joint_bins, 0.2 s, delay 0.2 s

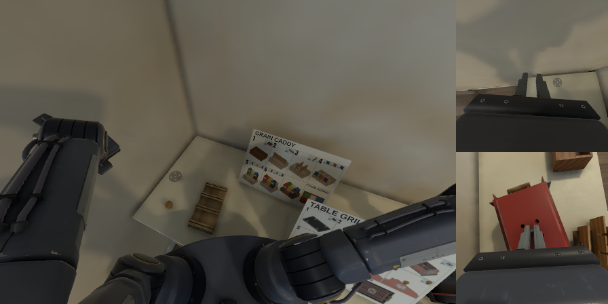R joints 80 40 -26 55 4 38 -151, -18 -882 196, -27 -47 -84, -86 50 0, 7. L joints 64 -37 50 119 -17 49 -137, 348 327 418, 39 48 -79, 77 -64 0, 17. Torso joints 581. Base. Camera 47 -10 790, 63 -7 -77, -11 -99 0

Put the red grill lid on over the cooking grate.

128 128 128 128 128 128 128 56 128 128 128 128 128 128 128 40 128 128 128 128
